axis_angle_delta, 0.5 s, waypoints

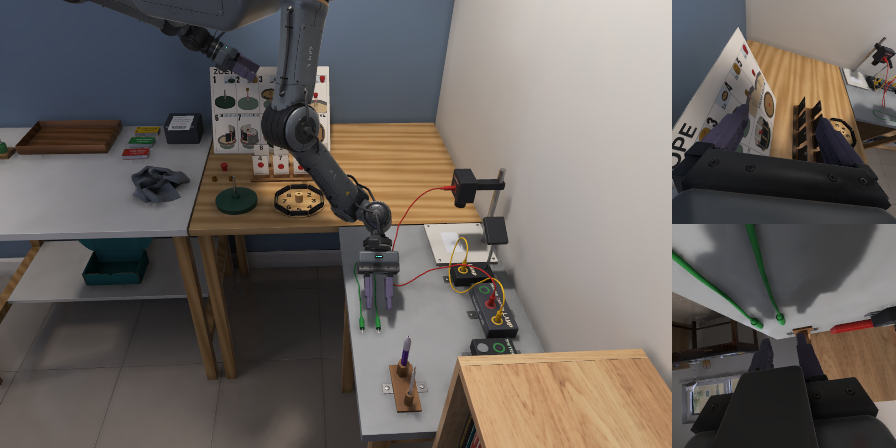R -113 -500 52, -69 -39 -61, 50 -87 0, 35. L 398 218 293, 39 -76 -52, -85 -51 10, 94. Base. Camera -847 -777 897, 69 37 -62, 49 -87 2

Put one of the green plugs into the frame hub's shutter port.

right position: -0.9 -0.7 -3.5; rotation: 0.01 0.03 1.00 0.5; gripper: 2.6
base: 0.0 0.0 0.0
